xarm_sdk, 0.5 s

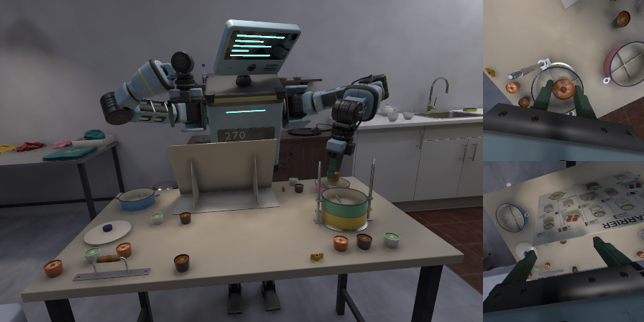R 319 -223 1165, 0 -1 -100, 0 100 -1, 110. L 474 267 988, -10 -10 -99, -74 68 0, 39. Base. Camera 1265 -74 1287, -96 4 -29, 5 100 -5
right.set_servo_cartesian([318.8, -223.0, 1164.5, -179.6, 0.2, -179.9])
right.set_gripper_position(850)
left.set_servo_cartesian([474.4, 267.4, 988.5, 179.8, -8.2, -132.6])
left.set_gripper_position(303)
base.move(0.0, 0.0, 0.0)

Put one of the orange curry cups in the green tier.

right.set_servo_cartesian([318.8, -223.2, 1164.7, -179.6, 0.2, -179.9])
left.set_servo_cartesian([475.2, 266.6, 964.5, 179.9, -8.7, -132.1])
left.set_gripper_position(273)
base.move(-0.1, -0.1, 0.0)
